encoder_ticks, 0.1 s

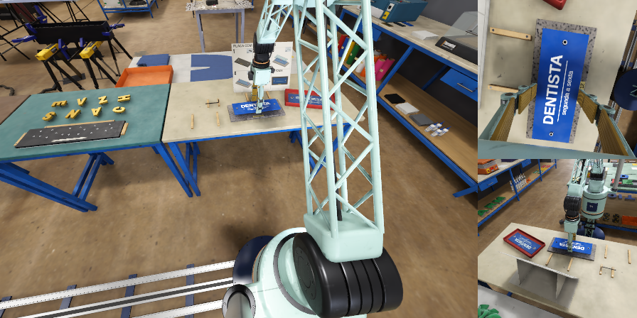R joints 3 48 88 1 45 -96, 904 -42 935, 0 1 -100, -100 -4 0, 109. Torso joints 146. Base. Camera 52 199 1565, 57 -9 -81, -15 -99 0
2081,2592,3044,2056,2555,958,109,146,0,0,2048

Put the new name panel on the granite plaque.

2081,2592,3043,2056,2556,958,120,146,0,0,2048
